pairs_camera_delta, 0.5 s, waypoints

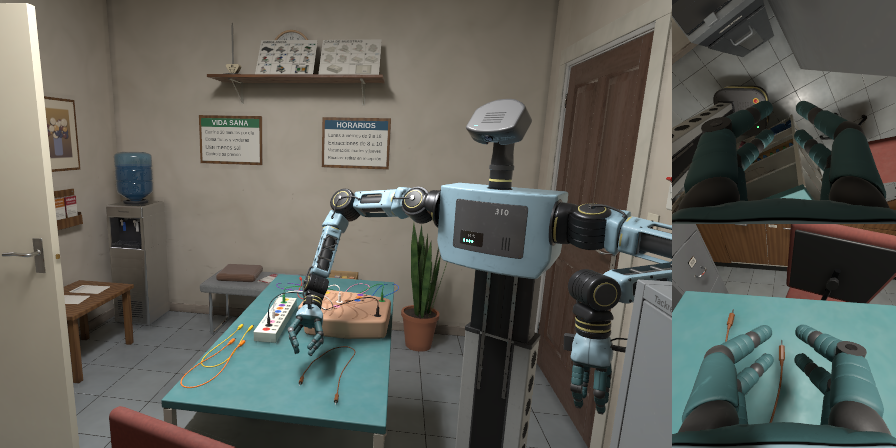R -94 360 1262, -13 72 -69, -99 -10 9, 23, tips 18 -20 131, 19 20 131, -19 20 131, -19 -20 131. L 501 342 847, 6 99 13, -62 14 -77, 24, tips 19 20 131, 19 -20 131, -19 -20 131, -19 20 131. Base. Camera 693, 2 -98 -19

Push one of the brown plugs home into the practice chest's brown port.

R: position x=-1 y=+41 z=-4 rotation rx=-4.0 ry=+3.2 rz=-4.0 grip=+1 thumb thumb_x=+0 thumb_y=+0 thumb_z=+0 index index_x=+0 index_y=+0 index_z=+0 middle middle_x=+0 middle_y=+0 middle_z=+0 ring ring_x=+0 ring_y=+0 ring_z=+0 | L: position x=+0 y=+0 z=+0 index index_x=+0 index_y=+0 index_z=+0 middle middle_x=+0 middle_y=+0 middle_z=+0 ring ring_x=+0 ring_y=+0 ring_z=+0 | base forward=+0 left=+0 turn_left=+0.0
